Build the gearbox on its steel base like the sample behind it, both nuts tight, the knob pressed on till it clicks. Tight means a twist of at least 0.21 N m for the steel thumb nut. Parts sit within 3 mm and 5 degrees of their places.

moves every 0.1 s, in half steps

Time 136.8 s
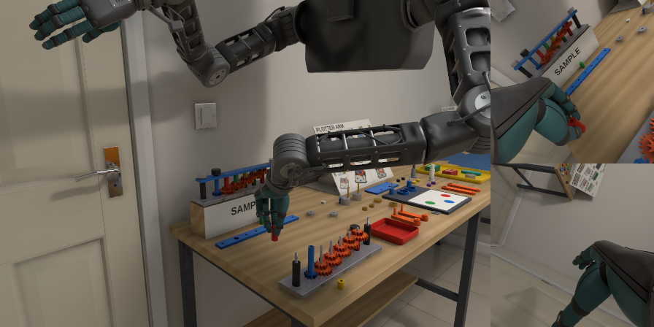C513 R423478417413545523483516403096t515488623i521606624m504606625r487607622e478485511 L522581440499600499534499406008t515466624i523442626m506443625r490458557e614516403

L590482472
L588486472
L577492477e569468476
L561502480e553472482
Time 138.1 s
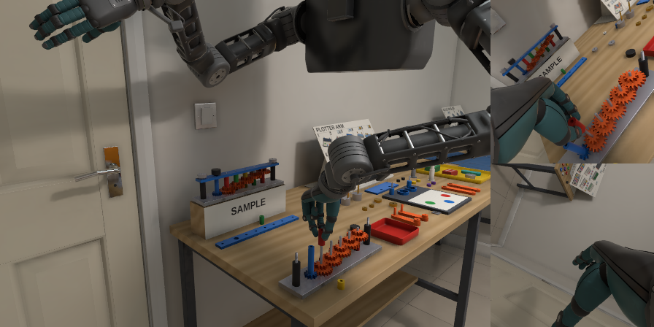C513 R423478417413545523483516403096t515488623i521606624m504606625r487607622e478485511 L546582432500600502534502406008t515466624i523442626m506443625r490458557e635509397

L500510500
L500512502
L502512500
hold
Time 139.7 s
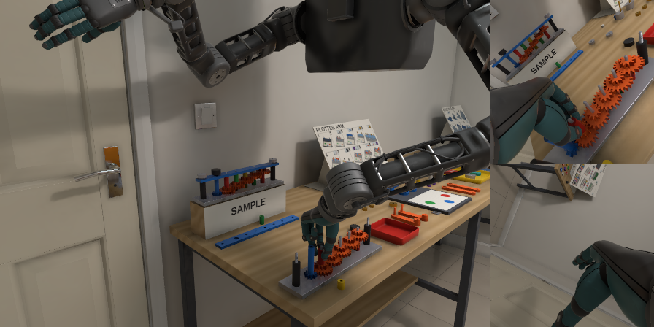C513 R423478417413545523483516403096t515488623i521606624m504606625r487607622e478485511 L546594432501600503534503406008t515466624i523442626m506443625r490458557e633513401

hold
Lt500496499i500502499m500502499
Lt500498500i500501500m500501500
Lt500501500i500499500m500499500
Lt500503500i500497500m500497500
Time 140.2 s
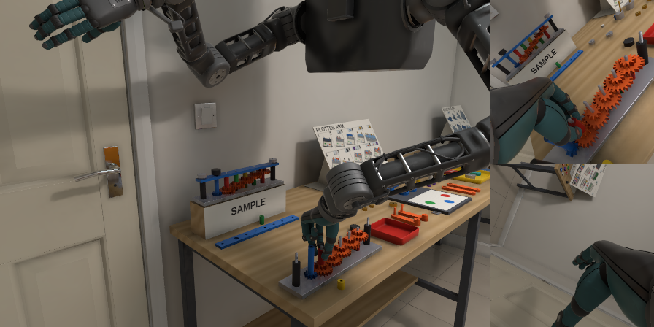C513 R423478417413545523483516403096t515488623i521606624m504606625r487607622e478485511 L546594432501600503534503406011t515467624i524441626m506442626r490458557e633513401

Lt500504500i500496500m500496500
hold
Lt500501500i500497500m500496500r500501503
Lt500499500r500501505
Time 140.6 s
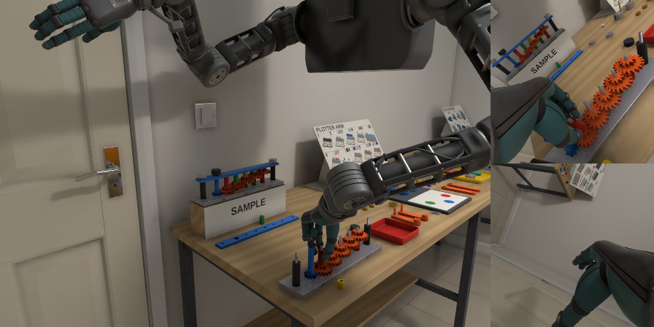C513 R423478417413545523483516403096t515488623i521606624m504606625r487607622e478485511 L546594432501600503534503406018t515470624i524437626m506438625r490459559e633513401

Lt500499500r500501506
L500498500r500501505
L500494500
L500486500496500501500r500500502
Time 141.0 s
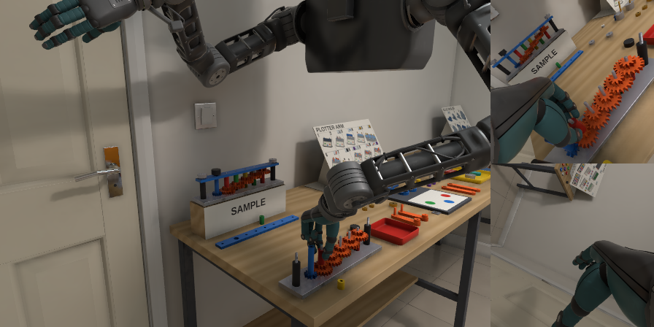C513 R423478417413545523483516403096t515488623i521606624m504606625r487607622e478485511 L546593432501600503534503406018t515470624i524437626m506437625r490460565e633513401

L500476500492502502500
L498464502r500500501
L497454505498504500500t500503500i500498500m500498500
L494448518499514504500
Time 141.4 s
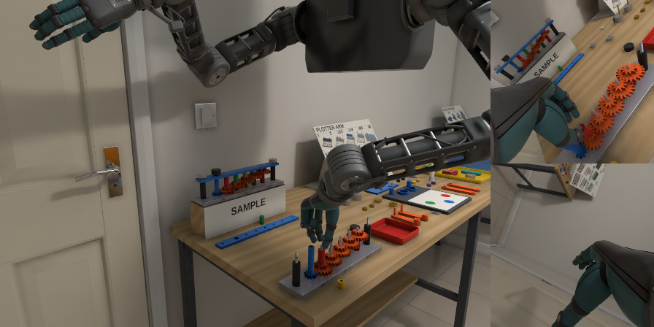C513 R423478417413545523483516403096t515488623i521606624m504606625r487607622e478485511 L546585433500600499532500405020t515471624i524436626m506436625r490460566e634510398

L487450536498528509500i500498500m500498500
L480470556498534511500
L473490570498536511500
L474506576500536508500
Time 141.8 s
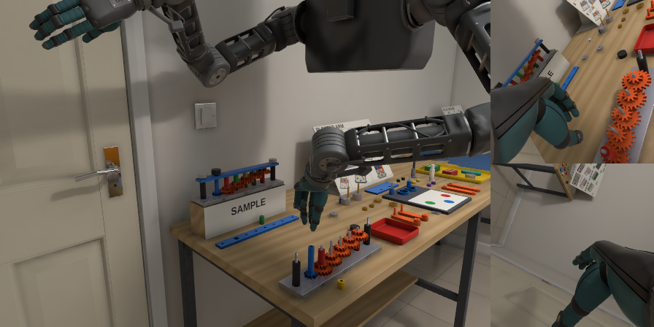C513 R423478417413545523483516403096t515488623i521606624m504606625r487607622e478485511 L541580445492600499508500400023t515472624i524434626m506434625r490460566e629512399

L473514574500536510500
L473516572500536510500
L473516572500536510500
L473516572502536510500
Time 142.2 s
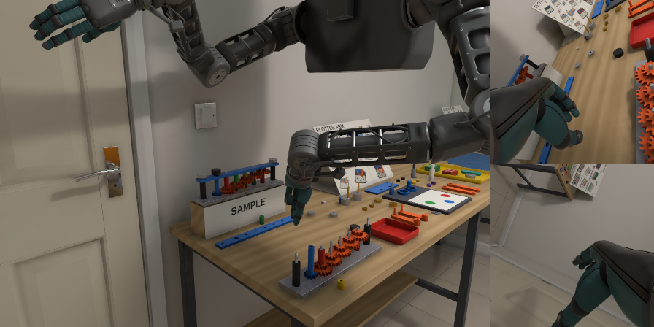C513 R423478417413545523483516403096t515488623i521606624m504606625r487607622e478485511 L535583460485599502482500402023t515472624i524434626m506434625r490460566e617517404

L475518571502536510500
L475516571505534511500
L473514572505534511500
L475516571504536509500
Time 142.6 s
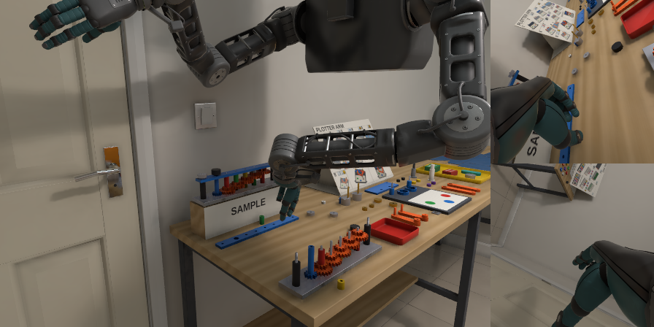C513 R423478417413545523483516403096t515488623i521606624m504606625r487607622e478485511 L530587475479597510457500410023t515472624i524434626m506434625r490460566e606521412

L473516572504536509500
L473516572506534509500
L473516570506534509500
L473516570506536509500
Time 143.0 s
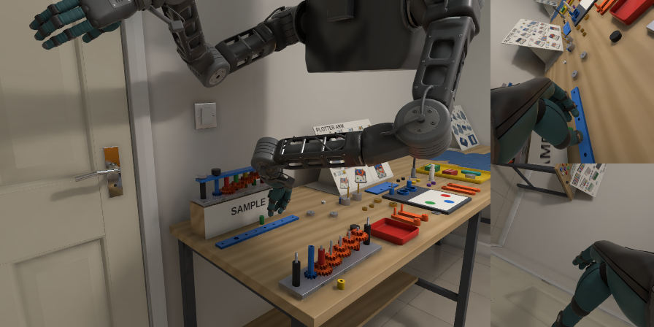C513 R423478417413545523483516403096t515488623i521606624m504606625r487607622e478485511 L524590490477595519436500423023t515472624i524434626m506434625r490460566e593523422

L473516570508536508500
L473516570508536508500
L476516567508536506500e433484558
L478516556508534506500e433474550
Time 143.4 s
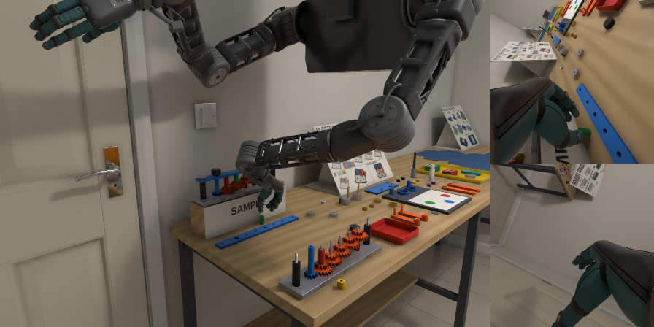C513 R423478417413545523483516403096t515488623i521606624m504606625r487607622e478485511 L518594505479593531418500443023t515472624i524434626m506434625r490460566e580521434

L481516541508532506500e443476550
L487518525507524505500
L497518513504516501500
hold
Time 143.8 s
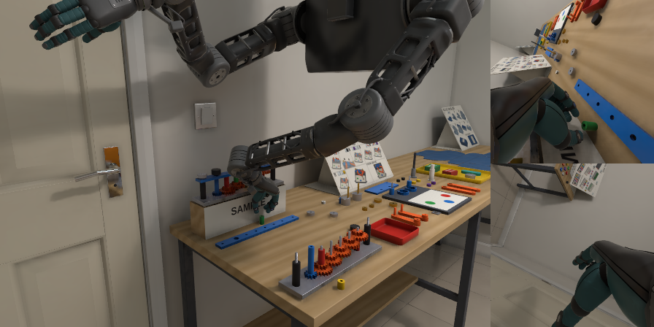C513 R423478417413545523483516403096t515488623i521606624m504606625r487607622e478485511 L516597509482591538410500457023t515472624i524434626m506434625r490460566e571518443

L500504500
hold
hold
L498514498
L497526497
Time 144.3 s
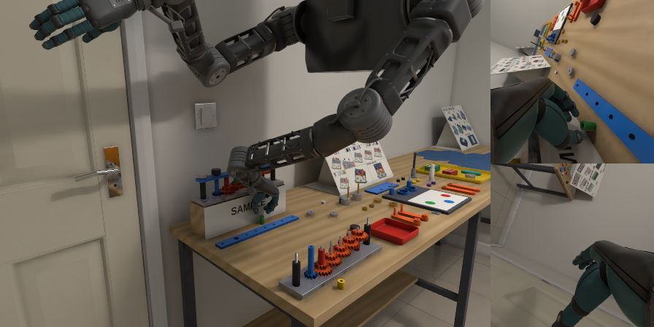C513 R423478417413545523483516403096t515488623i521606624m504606625r487607622e478485511 L516599509482591538410500457023t515472624i524434626m506434625r490460566e571518445

L498528498
L500522498
hold
L500504500
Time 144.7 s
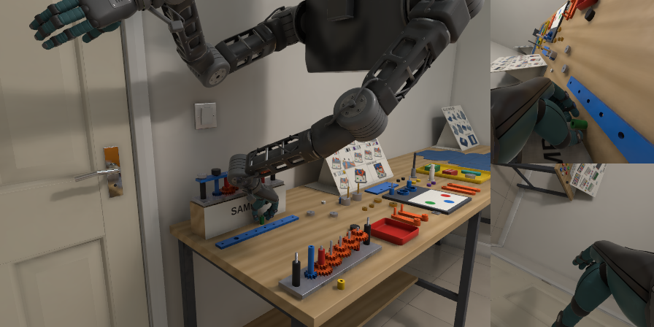C513 R423478417413545523483516403096t515488623i521606624m504606625r487607622e478485511 L516603509482591538410500457023t515472624i524434626m506434625r490460566e570517448

hold
Lt500495500i500506500m500505500
hold
L500502498t500495500i500506500m500505500
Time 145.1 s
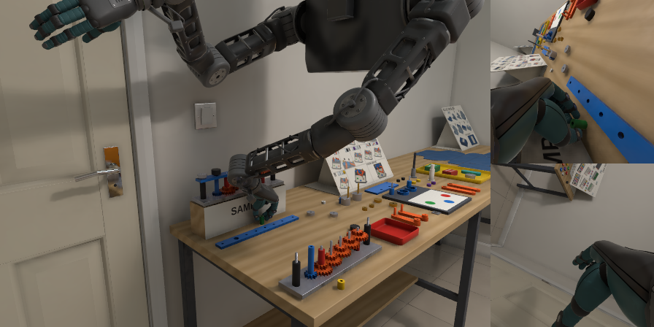C513 R423478417413545523483516403096t515488623i521606624m504606625r487607622e478485511 L516603509482591538410500457015t515468624i524439626m506438626r490460566e570517448

Lt500496500i500504500m500505500
L500500500t500496500
Lt500498499i500503499m500501499
Lt501495498i499505498m500502498r500500498
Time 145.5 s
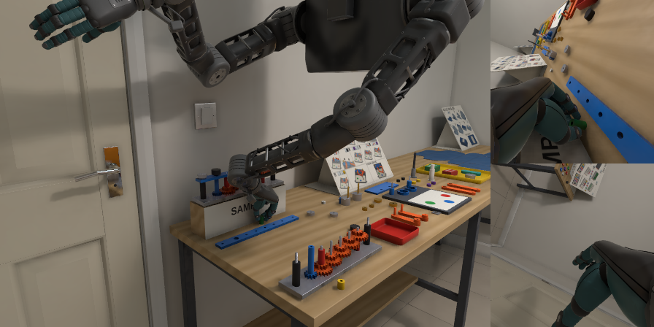C513 R423478417413545523483516403096t515488623i521606624m504606625r487607622e478485511 L516603509482591538410500457010t515466624i524442626m506442625r490460566e570517448

Lt501495498r500500497
Lt501493498m500503499
Li499505499m500502500r500500497
Lr500500497
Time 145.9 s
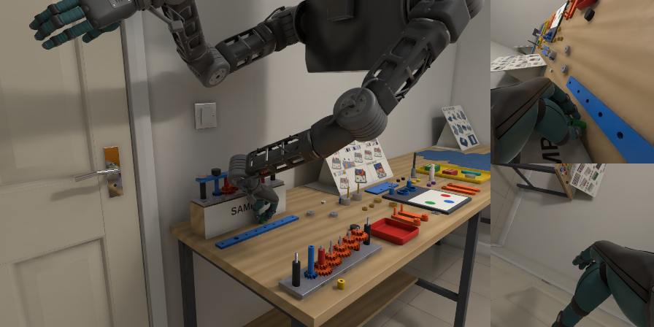C513 R423478417413545523483516403096t515488623i521606624m504606625r487607622e478485511 L516603509482591538410500457008t515466624i524442626m506443625r490460562e570517448

hold
Lr500499497
hold
L500494500
L500486498m500502499r500499498
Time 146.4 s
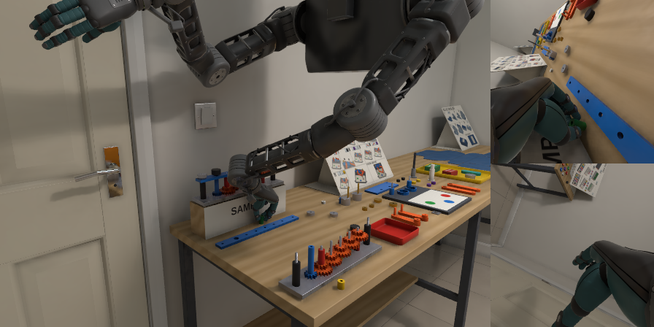C513 R423478417413545523483516403096t515488623i521606624m504606625r487607622e478485511 L516603509482591538410500457008t515466624i524442626m506443625r490459559e570517448

L504478491500490500500
L510472481500474500500
L521468465500464500500
L527468449500462500500
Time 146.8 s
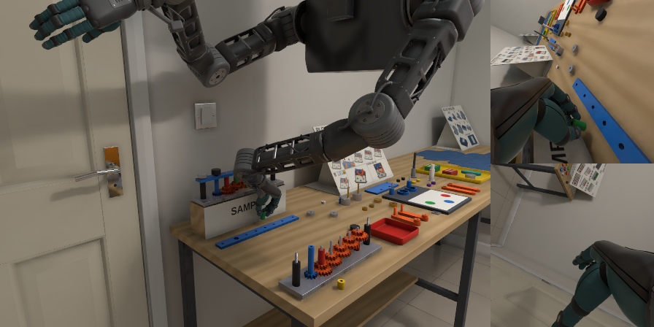C513 R423478417413545523483516403096t515488623i521606624m504606625r487607622e478485511 L518597505476591534418500443008t515466624i524442626m506443625r490458557e578521436

L533472437502462500500
L540476430502462500500e587506413
L541480425500462502500e590498418
L541480425500462500500
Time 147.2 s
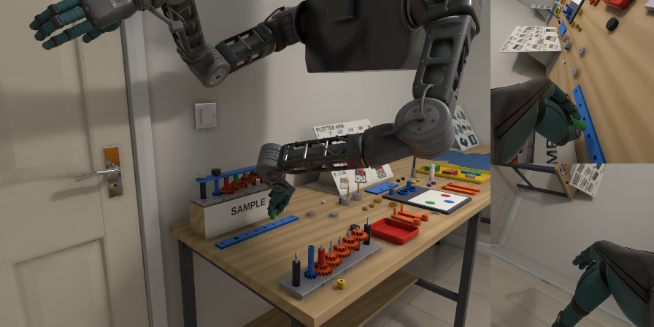C513 R423478417413545523483516403096t515488623i521606624m504606625r487607622e478485511 L525592491467591526436499423008t515466624i524442626m506443625r490458557e596522419

L541480427502462500500
L541482425500462500500t502494499
L543482425500462500500
L541480427500462500500
